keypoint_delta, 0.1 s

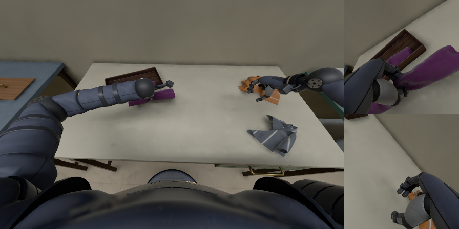R 408 426 388, -3 100 8, -33 -9 94, 40, tips 15 20 124, 24 74 125, 6 74 125, -10 40 66, -21 39 60. L -119 487 428, -2 100 9, 28 9 -96, 2, tips 16 -41 123, 23 -58 125, 6 -57 124, -10 -43 56, -22 -42 51. Base. Head 0 57. Camera 1404, 0 84 54, 100 0 0

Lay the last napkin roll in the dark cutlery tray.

R499500500502499495499499504t500500500i500500500m500499500r500500499l500500501 L471497511498499504500500495t501485494i499508497m499507497r500500500l501501501 B500500500
